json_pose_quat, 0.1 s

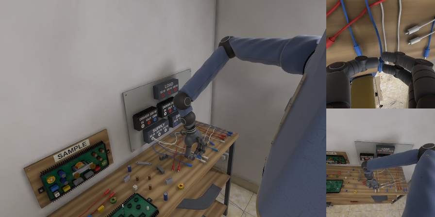R 563 -257 47, -10 -18 -98, -20 -96 20, 4, tips 0 -14 158, 15 10 160, -15 14 160. Base. Camera 113 538 750, 60 -70 -40, -77 -63 -6
{"arm": {"position": [0.563, -0.257, 0.047], "rotation": [0.096, 0.989, -0.103, -0.043], "gripper": 0.004, "thumb": [0.000, -0.014, 0.158], "index": [0.015, 0.010, 0.160], "middle": [-0.015, 0.014, 0.160]}, "base": [0.000, 0.000, 0.000]}

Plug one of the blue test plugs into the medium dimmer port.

{"arm": {"position": [0.576, -0.278, 0.073], "rotation": [0.080, 0.967, -0.235, -0.056], "gripper": 0.000, "thumb": [0.000, -0.009, 0.156], "index": [0.015, 0.006, 0.158], "middle": [-0.015, 0.009, 0.157]}}
